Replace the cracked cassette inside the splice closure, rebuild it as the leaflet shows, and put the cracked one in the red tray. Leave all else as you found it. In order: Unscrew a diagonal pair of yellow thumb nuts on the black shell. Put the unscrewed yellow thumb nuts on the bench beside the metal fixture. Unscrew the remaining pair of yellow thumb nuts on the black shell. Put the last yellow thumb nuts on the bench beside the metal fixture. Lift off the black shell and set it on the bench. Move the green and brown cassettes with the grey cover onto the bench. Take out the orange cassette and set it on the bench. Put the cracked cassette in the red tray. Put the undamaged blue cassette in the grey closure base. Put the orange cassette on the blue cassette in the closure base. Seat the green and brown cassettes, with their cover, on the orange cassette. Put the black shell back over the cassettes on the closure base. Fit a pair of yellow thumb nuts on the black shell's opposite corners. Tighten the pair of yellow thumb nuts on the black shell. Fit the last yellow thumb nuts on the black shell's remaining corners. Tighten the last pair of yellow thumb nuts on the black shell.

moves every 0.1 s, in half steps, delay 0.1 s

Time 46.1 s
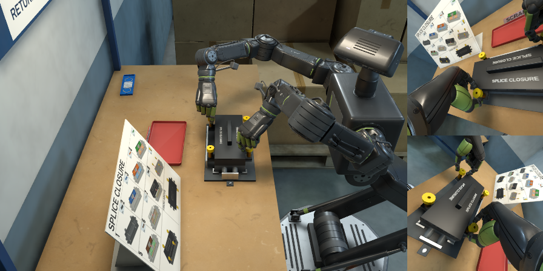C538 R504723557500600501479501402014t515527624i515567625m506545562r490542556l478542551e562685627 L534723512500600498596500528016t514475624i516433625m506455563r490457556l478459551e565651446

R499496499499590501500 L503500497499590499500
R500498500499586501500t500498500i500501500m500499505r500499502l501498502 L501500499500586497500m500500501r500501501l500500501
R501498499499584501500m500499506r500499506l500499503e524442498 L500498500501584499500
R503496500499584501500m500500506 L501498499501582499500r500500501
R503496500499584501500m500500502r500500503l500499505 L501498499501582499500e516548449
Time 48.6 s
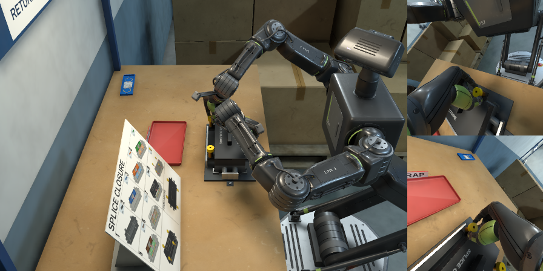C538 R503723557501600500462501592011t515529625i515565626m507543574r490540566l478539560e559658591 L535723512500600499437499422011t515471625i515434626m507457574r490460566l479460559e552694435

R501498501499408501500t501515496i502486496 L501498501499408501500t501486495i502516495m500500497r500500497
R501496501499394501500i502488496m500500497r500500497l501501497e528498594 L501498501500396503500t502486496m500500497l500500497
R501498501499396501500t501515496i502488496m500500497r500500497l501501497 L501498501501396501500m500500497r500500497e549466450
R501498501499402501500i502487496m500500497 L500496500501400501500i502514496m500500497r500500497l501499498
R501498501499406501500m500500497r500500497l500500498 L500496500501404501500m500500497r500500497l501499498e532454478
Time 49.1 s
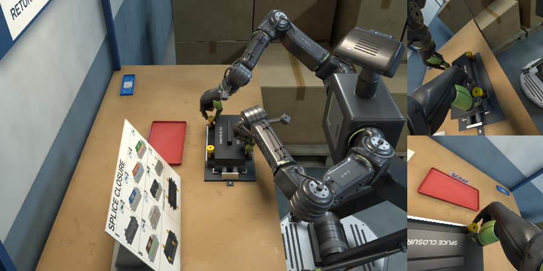C538 R503723556501600500403501523009t515530624i515564625m507544569r490540561l479540555e567659615 L535723512501600498526498404009t515470624i515437625m507457570r490460562l479460556e565686420

R501498501499408501500 L501496501501408501500m500500497r500500497l500499498
R501498501499412501500m500500497r500501497l500500498e513544561 L501496501500412503500
R500498500499414499500 L501498501500412503500m500500497r500499497l500500498
R500498500499414499500m500500497r500501498l500501498 L501496501501412501500
R500498500497416500500e485580527 L501496501500416500500m500500497l500499498e475452557
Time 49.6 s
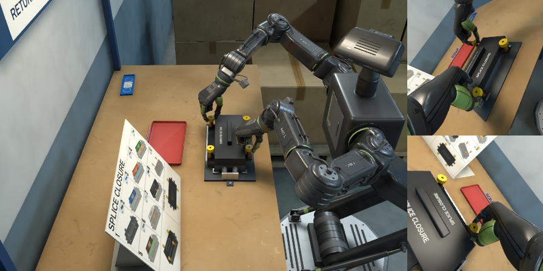C538 R503723556501600500418501443009t516530624i515564625m507544565r490541557l479540552e569672630 L535723512500600499589499455009t514471624i515437625m507456566r491459558l479459553e565674424

R500498500499414501500 L500498500500414500500m500499498r499499499
R501498501497410500500t500514496m500501499r499501499l500501499 L501496501500410500500e471446584
R501498499499406499500 L501496501500408500500e477440595
R501498499500400500500 L501498501500400500500i502513496m500499499r500499499l500500499
R503498500499394501500 L501496501499392501500e493442608
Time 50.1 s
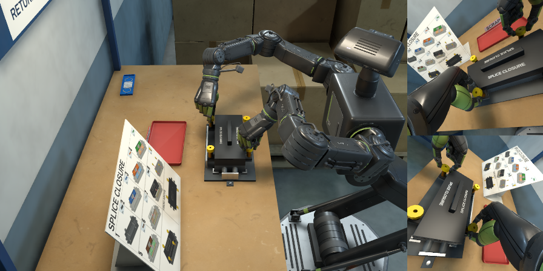C538 R503723556500600500489500401009t515530624i515564625m507545563r490542556l478542551e560687625 L535723512500600500593500538010t513471624i515437625m507455563r490458557l478458551e558661446

R504500499499390499500 L501498501497390500500e517424614
R504498499499398499500 L503496500499400499500e526432602
R504496496500438500500 L504494499500440500500
R504492496 L504492499500480500500
hold
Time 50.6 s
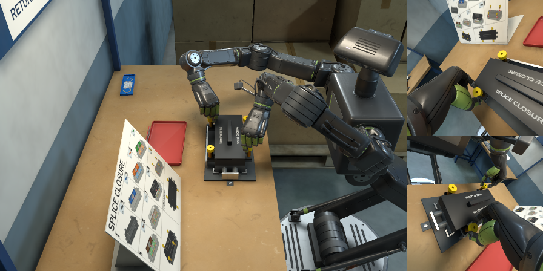C538 R503723556500600499554499416009t515530624i515564625m507545563r490542556l478542551e551689607 L534722512500600499548501588010t515471624i515437625m507455563r490458556l478458551e562648465

hold
hold
hold
hold
hold
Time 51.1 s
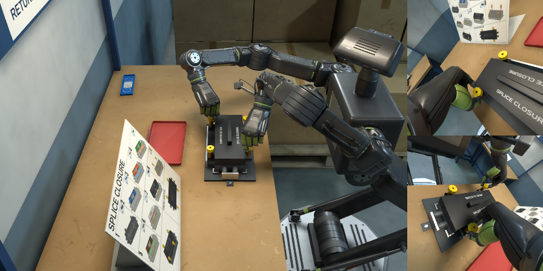C538 R503722556500600499554499416009t515530624i515564625m507545563r490542556l478542551e551688607 L535722512500600499548501587010t515471624i515437625m507455563r490458556l478458551e562648465

hold
hold
R503496497 L503498497
hold
hold
R504496499 L501494499
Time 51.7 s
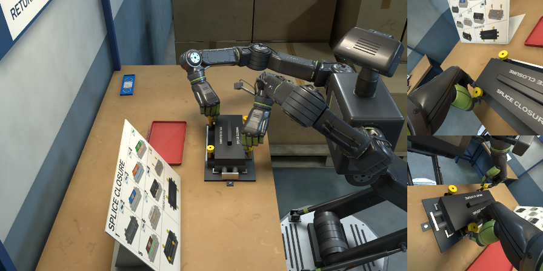C538 R503722556500600499553499416009t515530624i515564625m507545563r490542556l478542551e551688607 L535722511500600499549501587010t515471624i515437625m507455563r490458556l478458551e562648465

R504482499500496500500 L503482500500496500500
R503468500 L503470497500498500500
R503464508500512500500 L501466490500512500500e525476488
R503470520500534500500 L501468479500532500500e538470467
R505484538500560500500 L500482463499558499500e533488426
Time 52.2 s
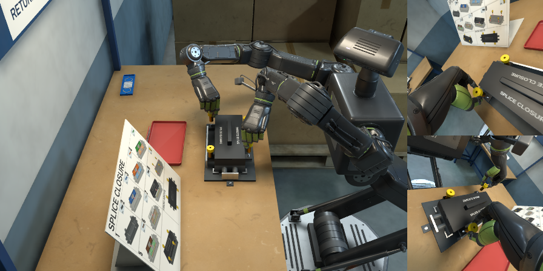C538 R503716558500600499545499411009t515530624i515564625m507545563r490542556l478542551e553685610 L535715509500600499557501582010t515471624i515437625m507455563r490458556l478458551e567644461

R506502551501580499500 L498500451499578499500e523520385
R506510557501590499500 L497510443500588500500e521550358
R506512557500594500500 L498512439500592500500e532568350
R508512555500592500500 L498514439500592500500e548580357
R508518552500590500500 L498518442499590499500e559592368
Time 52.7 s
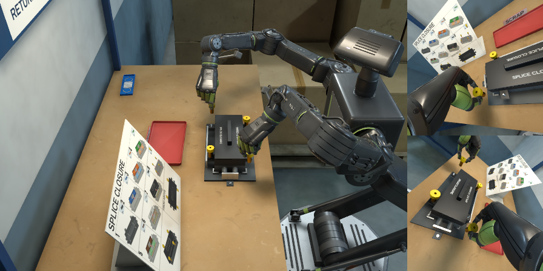C538 R505719573501600500465501406009t515530624i515564625m507545563r490542556l478542551e570685638 L533718495501600498599500515010t515471624i515437625m507455563r490458556l478458551e576657425

R506532548500588500500 L498532448499586499500e558602389
R505546544500584500500 L497546452501582499500e559600412
R505554538499576501500 L497556458501574499500
R505556532499566501500 L498560465500564500500
R503548520500542500500 L501550479499542501500
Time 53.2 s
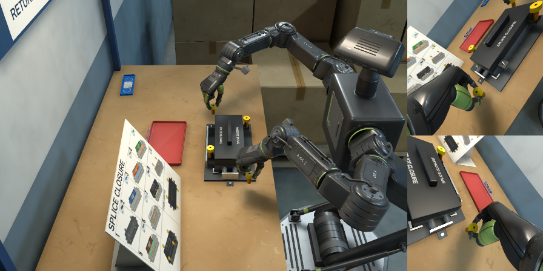C538 R506731584500600499411500454009t515530624i515564625m507545563r490542556l478542551e583685648 L533731483501600499584498445010t515471624i515437625m507455563r490458556l478458551e590681403

R503536508501518499500 L503536491499518501500
R501518504 L501518499
R501504501500500500500
hold
hold
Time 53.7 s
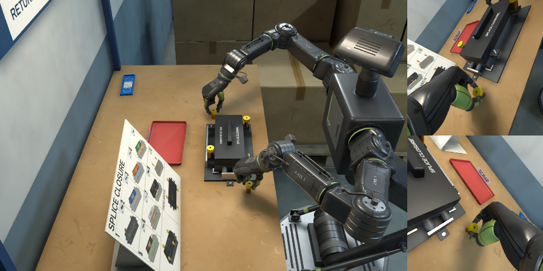C538 R507736585501600500408501462009t515530624i515564625m507545563r490542556l478542551e583687649 L533736482501600498579498439010t515471624i515437625m507455563r490458556l478458551e590684402

hold
hold
R500500503t502514496r500501500
L500498503
hold
L500498500
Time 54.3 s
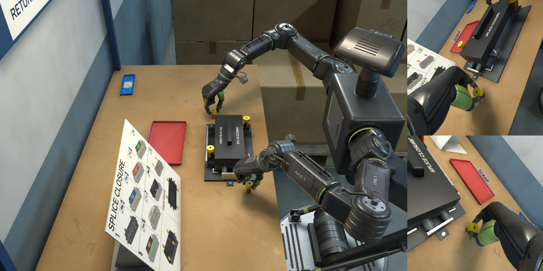C538 R507736586501600500408501461009t515530624i515564625m507545563r490543556l478542551e583687649 L533736482501600498579498439010t515471624i515437625m507455563r490458556l478458551e590684402

hold
Rt501511497i502491498 Lt501489497i502510497r500499500
Rt500504499i500497499 Lt500496499i500503499r500499500
Rt500499500i500501500 Lt500501500i500499500r500501500
Rt500496500i500503500 Lt500503500i500497500r500501500
Rt500495500i500504500 Lt500505500i500496500
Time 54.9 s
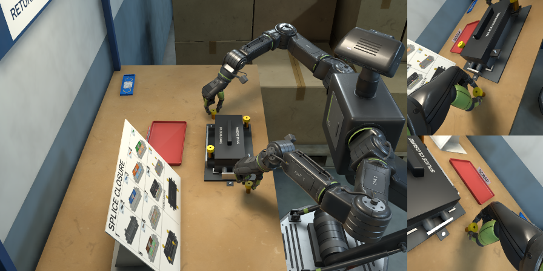C538 R507736586501600500408501461011t515529624i515566625m507545563r490543556l478542551e583687649 L532736482501600498579498439012t515472624i515435626m507455563r490458556l478458551e590684402

Rt500492500i500507500m500499505r500499502l500499504 Lt500508500i500492500m500502503r500501504l500502504
Rt500494500i500505500m499500506r500498506l500499503 Lt500505500i500494500m500502507l500501503
Rt500497500m499500506r500499504l501498506 Lm499501508r500501507l501502506
Rm500500506l501499503 Lm499500506l501500503
Rm500499504r500500502l500500503 Lm500500505r500500504l500500503
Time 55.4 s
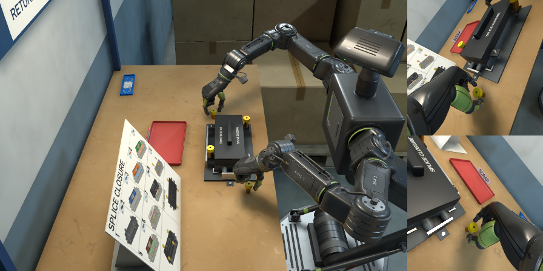C538 R506737586501600500408501461022t515521624i515572625m506544570r490541561l478540556e583687649 L532736482501600498579498439022t515479624i515428625m506457570r490459562l478460556e590684402

Rm500499503l500500502 Lm500500502l500500502
Rm500500502r500500502 Lm500500502r500500502
R501494499500502500500r500500502 L503494500500502500500
R501476499500512500500r500500502l501500501 L503476500500512500500l500500501
R503456497500526500500 L500456503501526499500
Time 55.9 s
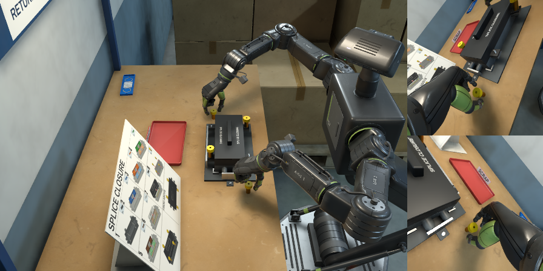C538 R506736586501600500407501463022t515521624i515572625m506543574r490541564l478539558e583686648 L533735482501600498578498437022t515479624i515427625m506457574r490459566l478460558e591684402

R511436491500546500500r500500501e494454483 L493438510501546499500
R520428480500562500500r500499501l500500501 L482428519500562500500
R536434463500576500500 L465434536500576500500l501501501e438466540
R553448449501584499500r500499501 L451448553500584500500e410468563
R559456443501588499500 L443458561501588499500e393480583
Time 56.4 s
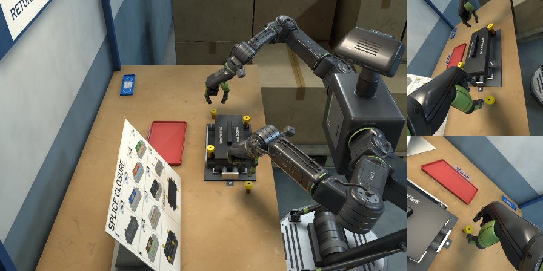C538 R512720580501600499401501516022t515521624i515572625m506544574r490540566l478539560e577671639 L527719488501600498535498406022t515479624i515427625m506457574r490459566l479461560e578677411

R562462440501588499500 L441466563501588499500e391492600
R563474439501584499500e462432390 L441476563501586501500e395498613
R562488440503580497500e482420381 L443488561501580501500e407506627
R559498443501574496500e502418381 L447498557501574501500e419510634
R556504449500568497500e512430388 L450506551500566500500e434514642
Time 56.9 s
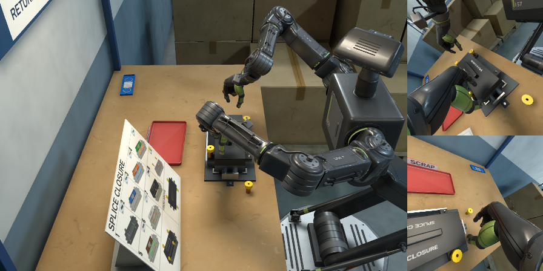C538 R527713563500600500442501581022t515521624i515572625m506544574r490540566l478539560e571651610 L510713505501600499457500410022t515479624i515427625m506457574r490459566l479461560e552677443

R546506459501554499500e515450408 L459506544499552501500e453512631
R532506470500540500500e506474436 L471506533499538501500e474510609
R520502483499522499500e501492467 L485502516499522501500
R508500494499508499500
L500498500
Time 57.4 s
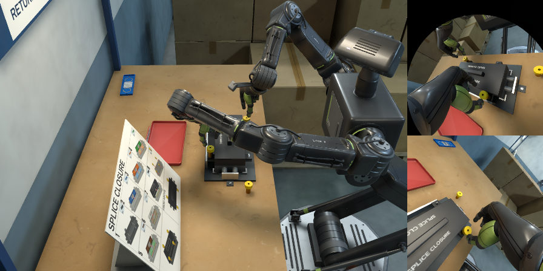C538 R536714555501600499477501597022t515521624i515572625m506544574r490540566l478539560e573643595 L502714514501600500427500432022t515479624i515427625m506457574r490459566l479461560e545680467

L503498500499500501500
hold
hold
hold
hold
R503508503 L503508500
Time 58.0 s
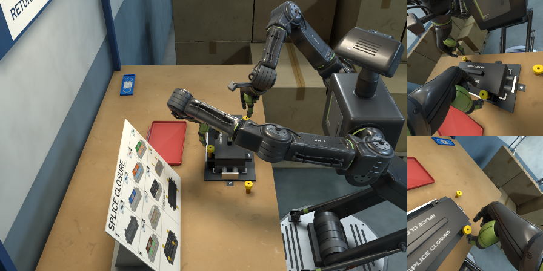C538 R536715555501600499477501597022t515521624i515572625m506544574r490540566l478539560e572643595 L502714514500600499427499432022t515479624i515427625m506457574r490459566l479461560e545680467

R503520503 L503520500501498501500
R501526501501500501500 L503526500
R503524500 L501526499
R503522500 L503522500
R501518501 L503518500
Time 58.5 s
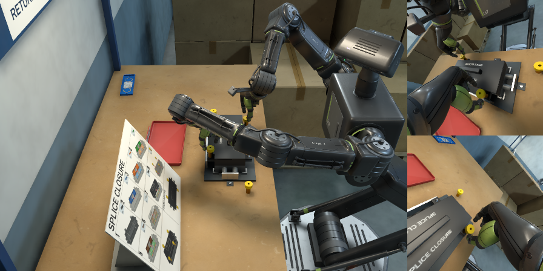C538 R536720555500600500477500597022t515521624i515572625m506544574r490540566l478539560e571645595 L502720514500600499427499431022t515479624i515427625m506457574r490459566l479461560e545682464

R501510501
L503502500
hold
hold
L501498501
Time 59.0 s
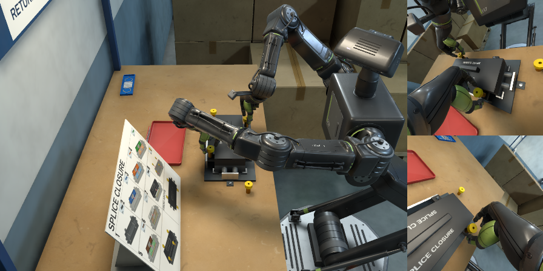C538 R536723555500600500477500597022t515521624i515572625m506544574r490540566l478539560e569646595 L502723513500600500427499431022t515479624i515427625m506457574r490459566l479461560e544684462

hold
Rt500512500i500488500 Lt500488500i500512500
hold
Rt500508500i500491500 L503498500500498500500t500489500i500511500
R501498501500498500500t500503499i500497499m500500499l500500499 Lt501497498i501504498l500500499
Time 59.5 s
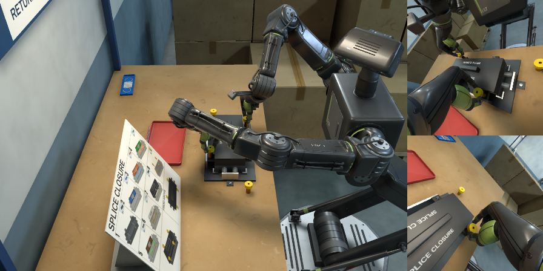C538 R536723555500600500477500597011t515528625i515564626m507544574r490540566l478539560e569646595 L502723514500600499428499431011t514472625i515435626m506457574r490459566l479461560e544684463

Rt501509497i502492497m500500497r500500497l500500497 L501498501500498500500t502491497i502509497m500500498r500500497l500500498
R501500501500496500500t501513495i502488495l501500497 L501498501500496500500t502486496i502514495m500500497l501500497
R503498500500492500500m500500497r500500497 L503496500500492500500i502513496m500500497r500500497
R503498500500486500500t501515496i501487496m500500497r500500497l501501498 L503496500500488500500t501485496i502514496m500500497r500500497l501499497
R501496501500462500500i502487496m500500497l501500498 L503496500500464500500m500500497e512492456
